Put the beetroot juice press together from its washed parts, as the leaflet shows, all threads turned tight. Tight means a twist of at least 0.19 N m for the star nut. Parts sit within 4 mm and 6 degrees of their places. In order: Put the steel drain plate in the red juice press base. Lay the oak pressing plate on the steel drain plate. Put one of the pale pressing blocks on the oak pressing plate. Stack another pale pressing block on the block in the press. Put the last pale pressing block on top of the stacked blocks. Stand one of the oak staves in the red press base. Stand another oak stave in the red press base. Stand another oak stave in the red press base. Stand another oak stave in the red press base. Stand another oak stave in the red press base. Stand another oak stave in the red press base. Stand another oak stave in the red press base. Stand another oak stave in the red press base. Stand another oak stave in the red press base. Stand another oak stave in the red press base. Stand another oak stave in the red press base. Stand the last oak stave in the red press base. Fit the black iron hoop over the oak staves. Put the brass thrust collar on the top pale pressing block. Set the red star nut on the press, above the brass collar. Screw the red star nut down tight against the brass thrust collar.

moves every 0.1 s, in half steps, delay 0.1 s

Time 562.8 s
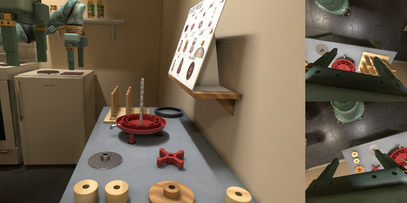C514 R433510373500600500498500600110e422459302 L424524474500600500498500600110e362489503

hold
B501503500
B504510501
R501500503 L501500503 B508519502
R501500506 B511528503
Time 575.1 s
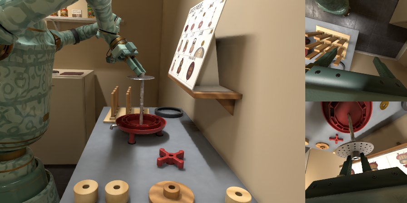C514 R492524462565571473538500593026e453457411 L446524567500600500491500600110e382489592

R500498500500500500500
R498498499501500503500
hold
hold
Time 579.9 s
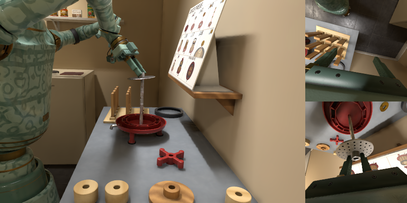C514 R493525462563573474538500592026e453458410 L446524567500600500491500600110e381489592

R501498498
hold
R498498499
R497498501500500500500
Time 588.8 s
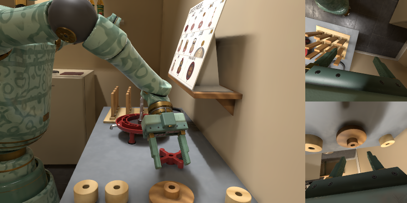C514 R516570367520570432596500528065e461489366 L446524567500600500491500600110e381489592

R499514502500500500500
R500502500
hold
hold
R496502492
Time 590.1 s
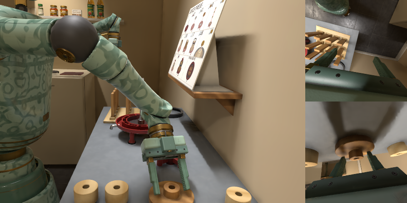C514 R516582361519571432596500527065e461497365 L446524567500600500491500600110e381489592

R500500500501500498460
R500500500501500498460
R498498499500500500460
R498498499500500500490
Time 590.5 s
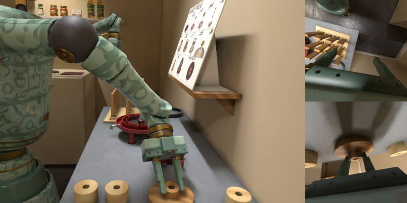C514 R516582361520571432596500527036e461497365 L446524567500600500491500600110e381489592

R499496502500500500490
R499486502500500500490
R498472506500498500500
R495456526500492500500
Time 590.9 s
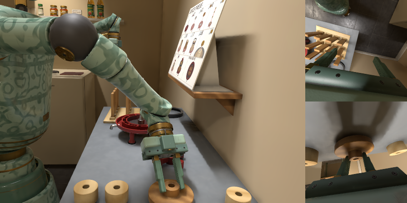C514 R516579362520571433596500528037e460495364 L446524567500600500491500600110e381489592

R489444548500488500500
R485438562500484500500
R485434569497482501500
R484432574497482501500
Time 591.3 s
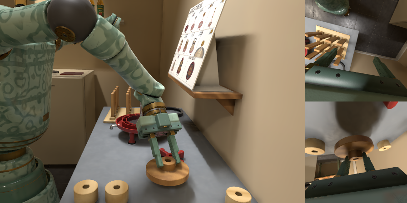C514 R513566375528571435592499540037e460484367 L446524567500600500491500600110e381489592

R483432575500482500500
R483432573500480500500
R483430573500480500500
R484430574500482500500
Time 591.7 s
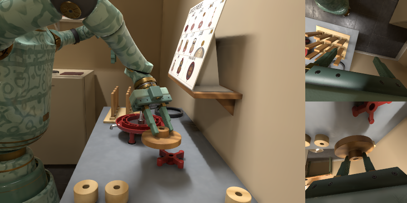C514 R509551391538571440585499553037e458472372 L446524567500600500491500600110e381489592

R485432577500482500500e492458530
R484434574499480502500e492464530
R484432571499480502500
R484430574500482500500
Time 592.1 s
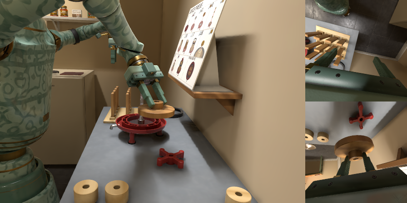C514 R506536408546571447576500565037e456463379 L446524567499600500491500600110e382489592

R483432575501482498500
R483436575500480500500
R484438578500480500500
R483446583500478500500
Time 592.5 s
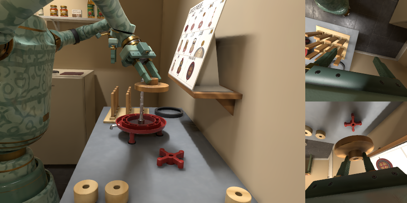C514 R503523423552571453567500574037e453456385 L446524567500600500491500600110e382489592

R479460589500476500500
R478476594500476500500
R479492596501476498500
R479506592501476498500e506514552
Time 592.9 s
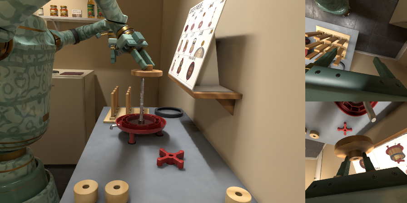C514 R498516446561571464551500586037e450452400 L446524567500600500491500600110e382489592

R480514583500478500500
R487514559502484501500
R491512535502490501500
R496504514
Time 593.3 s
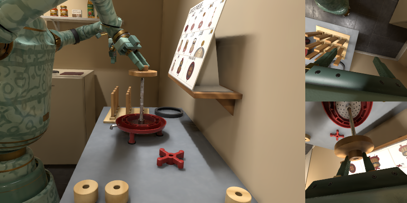C514 R495519460564571472540500592037e451454408 L446524567500600500491500600110e382489592

R498500503501498498500
hold
hold
hold
R501502498
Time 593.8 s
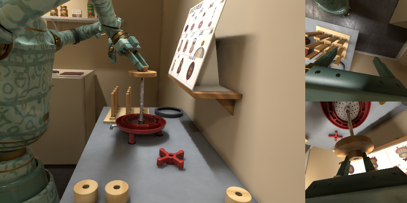C514 R495519461565571473539499592037e451455409 L446524567500600500491500600110e381489592

R501506498
R501508498
R498510499
R498510499
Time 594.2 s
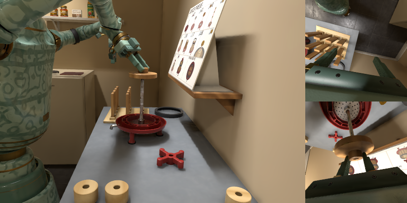C514 R495521461565571473539499592037e452456409 L446524567500600500491500600110e381489592

R498508499
R498508499
R498510499
hold
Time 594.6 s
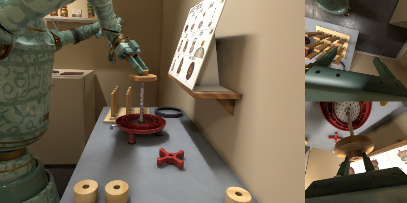C514 R495523461565571473539499592037e453457409 L446524567500600500491500600110e381489592

hold
hold
R500510500
R498526499
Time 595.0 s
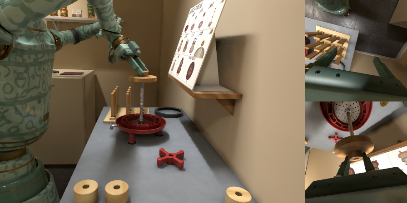C514 R495525461565571473539499592037e453458409 L446524567500600500491500600110e381489592

R498546499
R500564500
R498578499
R498584499
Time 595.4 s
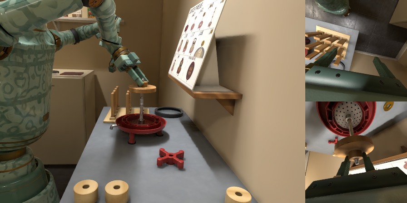C514 R495538461565571473539500592037e456465412 L446524567500600500491500600110e381489592

R498586499
R498584499e518560512
R498574499
R498562499
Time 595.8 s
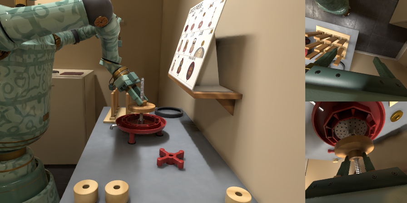C514 R495557461565571473539500592037e460478416 L446524567500600500491500600110e381488592

R496544499
R497526501
R498510499
hold
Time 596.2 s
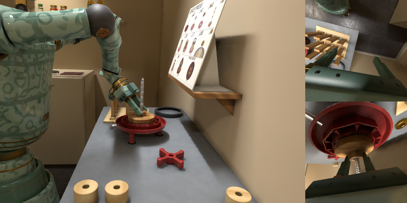C514 R495564461566570473539500592037e461483418 L446524567500600500491500600110e381488592

hold
R498500499501500503529
hold
R500500500500500500500
hold
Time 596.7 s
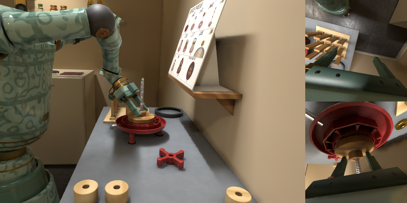C514 R495564461565571473539500592066e461483417 L446524567500600500491500600110e381488592

R494492501
R489482502
R481464507
R472442510
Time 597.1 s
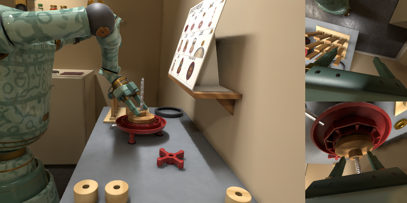C514 R494561461565571473539500592066e460479418 L446524567500600500491500600110e381488592

R477422506500498500503
R493410496498498499500
R506402487498498499506e485438466
R509398487e483442460
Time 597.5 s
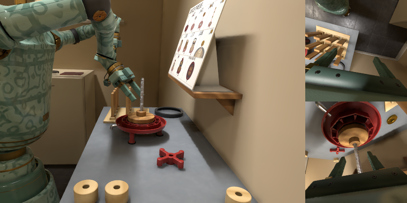C514 R490544462566571474537500593066e457466413 L446524567500600500491500600110e381488592

R513402480498498499507
R520408470498496496500
R528430454499494497500
R541464436499494497500
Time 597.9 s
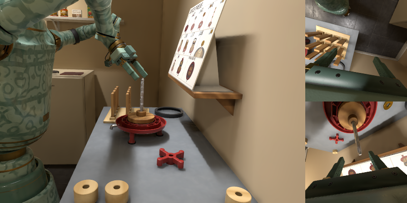C514 R494523456567570476534500594074e453455402 L446524567500600500491500600110e381489592

R548498424499496497500
R548524424499494497500
R547540423499494497500
R546544425499496497500
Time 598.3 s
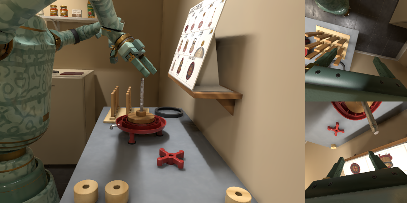C514 R504524440570569479530500595074e454458385 L446524567500600500491500600110e381489592

R545546426499496497500
R545546426499494497500
R546548425499494497500e503544435
R546548425499494497500
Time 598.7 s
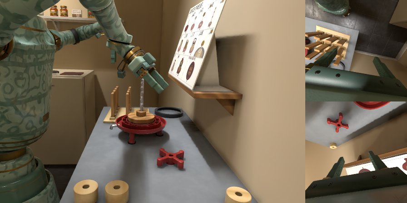C514 R515535423572567481526500597074e455466371 L446524567500600500491500600110e381489592

R546546425499496497500
R546544425499496497500
R547546426499494497500
R547546426499494497500
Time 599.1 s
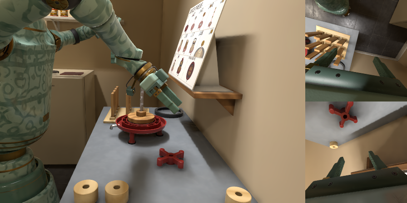C514 R525546406573566483522500598074e454475359 L446524567500600500491500600110e381489592

R546548425501494496500
R546546425501494496500
R547544426499496497500e488558463
R547544426499496497500
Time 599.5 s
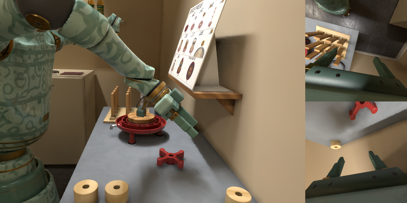C514 R535555391575565486518500598074e453483352 L446524567500600500491500600110e382489592

R546546425501494496500
R547546426502494497500e492552483
R548544429502494497500e495554489
R543542432499496497500e498546499
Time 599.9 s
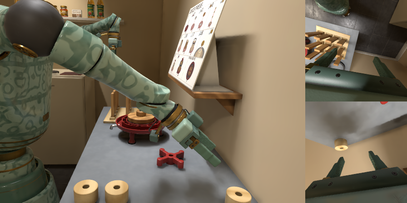C514 R545566375576564489514500599074e451495347 L446524567500600500491500600110e381489592

R534532446499496497500e504536505
R523520465e504522508
R512510482e503510507
R504502493501500498500
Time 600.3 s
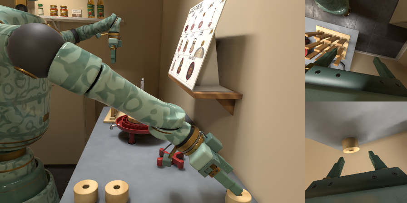C514 R553574362577563491511500599074e451503348 L446524567500600500491500600110e381489592

hold
hold
hold
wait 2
R501496503
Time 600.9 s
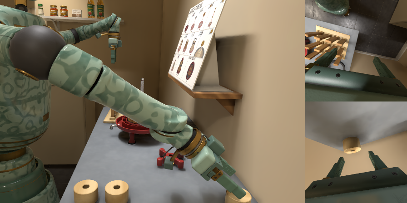C514 R553575361578562492511500599074e451504348 L446524567500600500491500600110e381489592

hold
hold
hold
R498504492
